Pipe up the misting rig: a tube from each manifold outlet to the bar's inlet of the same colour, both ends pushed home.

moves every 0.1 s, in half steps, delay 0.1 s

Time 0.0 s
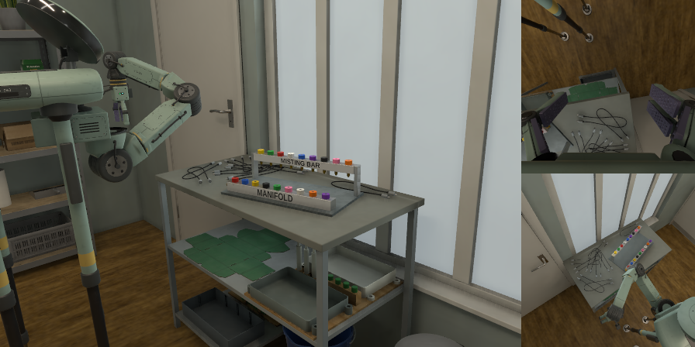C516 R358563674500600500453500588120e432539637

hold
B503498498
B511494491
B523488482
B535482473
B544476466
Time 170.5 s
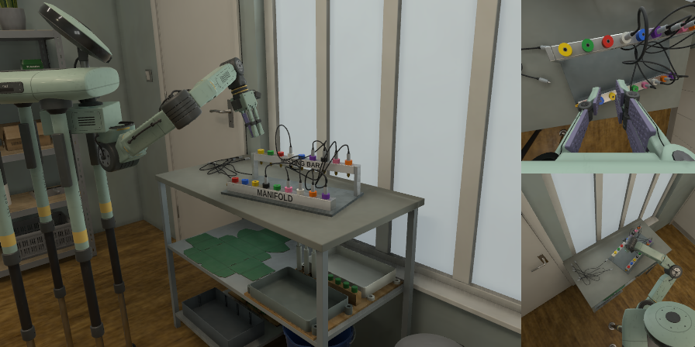C516 R487573649521597490571478433024e443541577

R432514592508436535500
R434526583507430522500
R440548570505426512500
R446570561503424505500
R453594548501426502500e522542518
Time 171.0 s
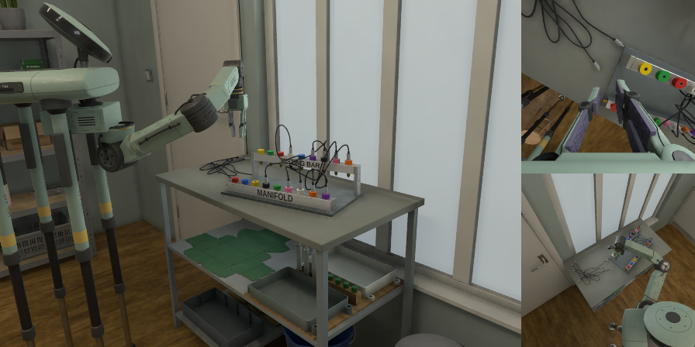C516 R470581671500600499599500488024e451550589

R465606535500432502500e515536506
R479606518500452500500e513542497
R490600506502474500500
R498578500502490500500
R500550498
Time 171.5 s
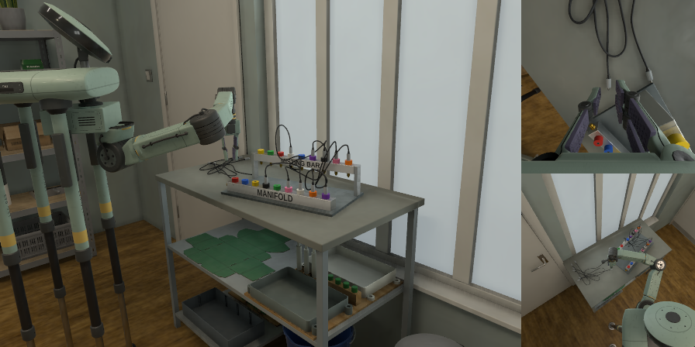C516 R463605678500600499595500532024e455559589

R500528500
R500512500
R500504498
R500502498
hold
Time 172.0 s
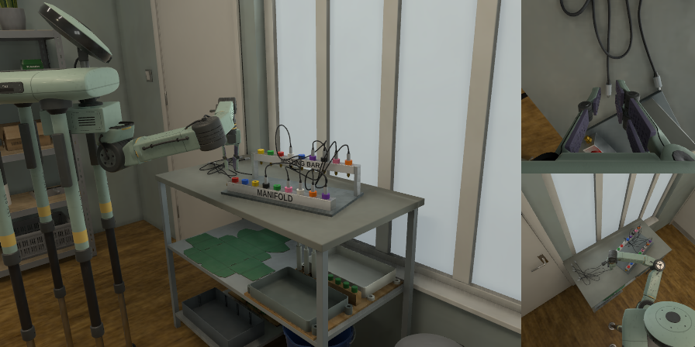C516 R463613677500600500594500533024e455562588

hold
R500522502500502500500
R501544504500504500500
R501550502
R500542500
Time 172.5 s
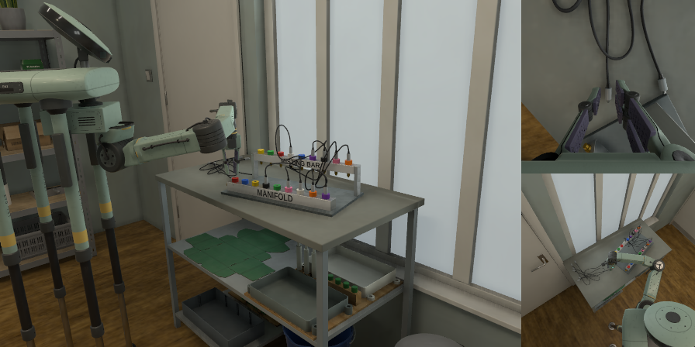C516 R463619678500600499595500531024e456565588

R500530500
R500520500
R500510500
R500504500
R500502500
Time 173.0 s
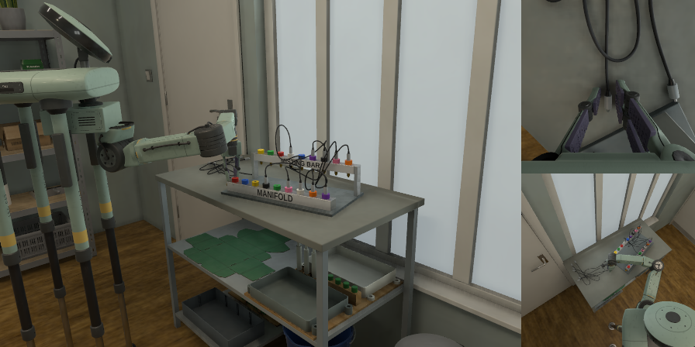C516 R463625678500600500595500531024e456568588

R500502500500500500476
hold
hold
R500502500500500500500
hold
R500500500
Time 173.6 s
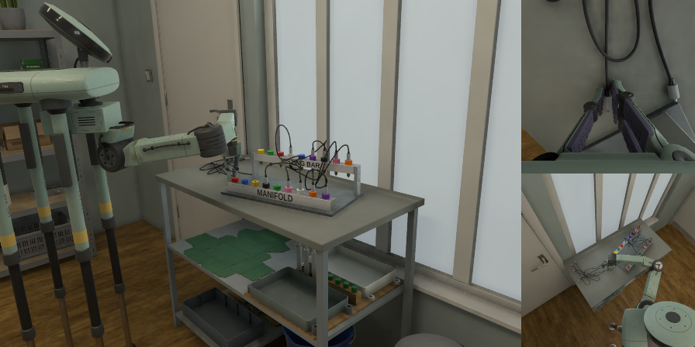C516 R463625678500600500595500531012e456568588

hold
hold
hold
hold
hold
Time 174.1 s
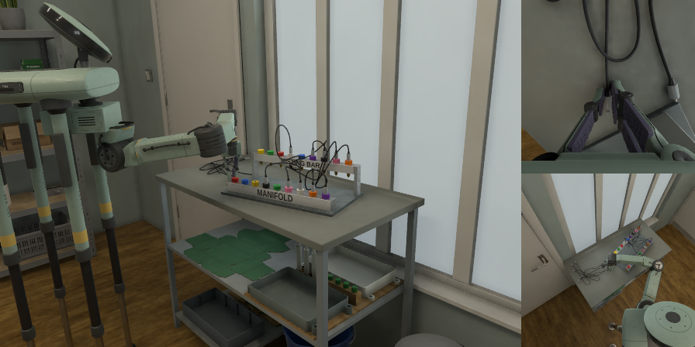C516 R463625678500600500595500531011e456568588

hold
R500474500
R500446500
R497414503
R494390507502500499500
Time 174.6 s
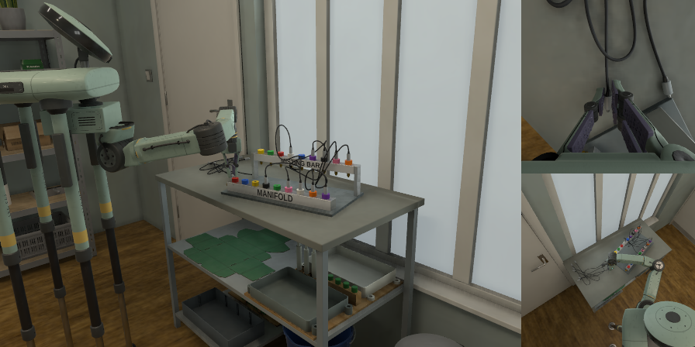C516 R463620678500600500595500531011e456565588

R491376512512504493500
R488368514522508487500
R489366512530510480500
R489366512535512476500
R488370514536514472500e472464464
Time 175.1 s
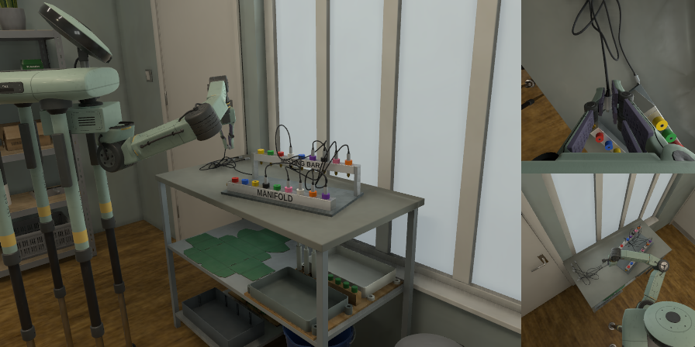C516 R461587681510599514596487526011e451551585

R486370513539514468500
R486374513540514464500e476474471
R487370511541516461500e487486485
R488374507539518460500e486484488
R491372502539518458500e479476487
